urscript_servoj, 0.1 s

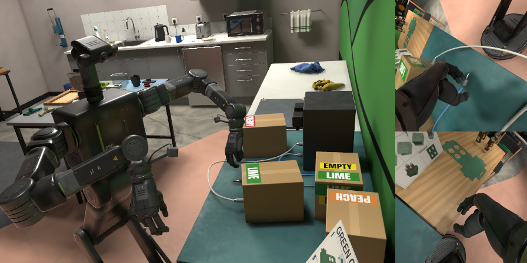R joints 87 41 -75 105 69 -104 118, 485 -175 255, -2 34 -94, 56 -78 -30, 32, tips 15 23 124, 24 71 125, 7 70 125, -10 40 66, -21 39 59. L joints 108 94 -126 114 -79 57 106, 309 416 88, 13 26 -96, -12 96 25, 32, tips 15 -23 124, 24 -70 126, 6 -70 125, -10 -40 66, -22 -39 59. Torso joints 372. Base. Camera 1105 -634 857, -63 65 -42, 75 64 -13
servoj([1.5264, 0.7223, -1.3069, 1.8356, 1.2038, -1.8175, 2.0541]) # right
rq_move(169) # right
set_thumb([0.015, 0.023, 0.124]) # right
set_index([0.024, 0.071, 0.125]) # right
set_middle([0.007, 0.070, 0.125]) # right
set_ring([-0.010, 0.040, 0.066]) # right
set_little([-0.021, 0.039, 0.059]) # right
servoj([1.8887, 1.6451, -2.1984, 1.9811, -1.3819, 1.0025, 1.8480]) # left
rq_move(170) # left
set_thumb([0.015, -0.023, 0.124]) # left
set_index([0.024, -0.070, 0.126]) # left
set_middle([0.006, -0.070, 0.125]) # left
set_ring([-0.010, -0.040, 0.066]) # left
set_little([-0.022, -0.039, 0.059]) # left
set_torso([0.372])
set_base([0.000, 0.000, 0.0000])

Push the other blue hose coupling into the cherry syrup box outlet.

rq_move(170) # right
set_index([0.023, 0.071, 0.126]) # right
set_ring([-0.010, 0.041, 0.066]) # right
set_little([-0.021, 0.039, 0.060]) # right
servoj([1.8719, 1.6019, -2.2079, 1.8932, -1.2572, 0.9460, 1.8936]) # left
set_thumb([0.015, -0.024, 0.124]) # left
set_index([0.024, -0.070, 0.125]) # left
set_little([-0.021, -0.040, 0.059]) # left
set_base([0.000, 0.000, -0.0006])
